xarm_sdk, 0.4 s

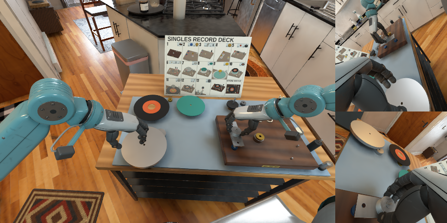R 359 -360 106, 0 0 -100, 77 63 0, 27, tips 15 25 124, 25 67 126, 6 67 126. L 388 15 173, 1 1 -100, -8 100 1, 50, tips 15 -15 124, 24 -80 125, 6 -79 125. Base. Head -18 49. Camera 143 -24 561, 63 -20 -75, -30 -95 0
right.set_servo_cartesian([359.2, -360.0, 106.4, -179.9, 0.0, 129.4])
right.set_gripper_position(240)
right.move_thumb(15.1, 24.8, 124.5)
right.move_index(24.9, 67.0, 125.7)
right.move_middle(6.0, 67.0, 125.5)
left.set_servo_cartesian([387.9, 14.9, 172.7, 179.6, 0.5, -175.7])
left.set_gripper_position(440)
left.move_thumb(14.9, -14.8, 124.1)
left.move_index(24.2, -79.5, 125.4)
left.move_middle(6.1, -79.4, 125.1)
base.move(0.0, 0.0, 0.0)
head.move(-17.8, 48.6)

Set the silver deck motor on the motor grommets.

right.set_servo_cartesian([359.1, -359.7, 103.1, -179.9, 0.0, 128.5])
right.set_gripper_position(112)
right.move_thumb(18.0, 50.8, 116.3)
right.move_index(22.3, 52.3, 121.4)
right.move_middle(5.8, 55.8, 121.2)
left.set_servo_cartesian([388.1, 14.9, 172.5, 179.6, 0.5, -175.6])
left.set_gripper_position(439)
left.move_thumb(14.7, -14.7, 124.2)
left.move_index(24.2, -79.7, 125.4)
left.move_middle(6.1, -79.0, 124.8)
